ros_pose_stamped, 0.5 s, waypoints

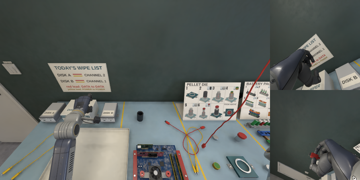R 431 -403 671, 18 97 19, 98 -18 -1, 5, tips 19 32 107, 19 60 108, 6 45 63, -10 43 56, -22 42 51. L 560 267 240, 67 6 -74, -74 -6 -67, 15, tips 17 -25 106, 17 -68 107, 6 -43 75, -10 -40 66, -21 -39 60. Base. Head 0 37. Camera 120 -1 681, 79 0 -61, 0 -100 0
right_pose: {position: {x: 0.4314, y: -0.4029, z: 0.6713}, orientation: {x: -0.490, y: -0.405, z: -0.591, w: 0.497}}
right_gripper: {position: 0.0051}
right_thumb: {thumb_x: 0.0189, thumb_y: 0.0320, thumb_z: 0.1067}
right_index: {index_x: 0.0190, index_y: 0.0595, index_z: 0.1084}
right_middle: {middle_x: 0.0064, middle_y: 0.0447, middle_z: 0.0627}
right_ring: {ring_x: -0.0101, ring_y: 0.0427, ring_z: 0.0557}
right_little: {little_x: -0.0218, little_y: 0.0416, little_z: 0.0511}
left_pose: {position: {x: 0.5595, y: 0.2670, z: 0.2398}, orientation: {x: -0.688, y: 0.632, z: -0.242, w: 0.264}}
left_gripper: {position: 0.0154}
left_thumb: {thumb_x: 0.0172, thumb_y: -0.0254, thumb_z: 0.1059}
left_index: {index_x: 0.0172, index_y: -0.0685, index_z: 0.1074}
left_middle: {middle_x: 0.0059, middle_y: -0.0433, middle_z: 0.0745}
left_ring: {ring_x: -0.0099, ring_y: -0.0402, ring_z: 0.0660}
left_little: {little_x: -0.0213, little_y: -0.0388, little_z: 0.0599}
base: {forward: 0.0000, left: 0.0000, turn_left: 0.000}
head: {pan: 0.002, tilt: 0.651}

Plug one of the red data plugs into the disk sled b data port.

right_pose: {position: {x: 0.4549, y: -0.3653, z: 0.6835}, orientation: {x: -0.490, y: -0.405, z: -0.591, w: 0.497}}
right_gripper: {position: 0.0000}
right_thumb: {thumb_x: 0.0191, thumb_y: 0.0362, thumb_z: 0.1046}
right_index: {index_x: 0.0195, index_y: 0.0529, index_z: 0.1043}
right_middle: {middle_x: 0.0065, middle_y: 0.0442, middle_z: 0.0631}
right_ring: {ring_x: -0.0106, ring_y: 0.0423, ring_z: 0.0558}
right_little: {little_x: -0.0212, little_y: 0.0408, little_z: 0.0515}
left_pose: {position: {x: 0.5594, y: 0.2672, z: 0.2398}, orientation: {x: -0.688, y: 0.632, z: -0.243, w: 0.263}}
left_gripper: {position: 0.0156}
left_index: {index_x: 0.0171, index_y: -0.0686, index_z: 0.1075}
left_middle: {middle_x: 0.0059, middle_y: -0.0433, middle_z: 0.0747}
left_ring: {ring_x: -0.0098, ring_y: -0.0403, ring_z: 0.0666}
left_little: {little_x: -0.0205, little_y: -0.0388, little_z: 0.0599}
base: {forward: -0.0001, left: 0.0002, turn_left: 0.000}
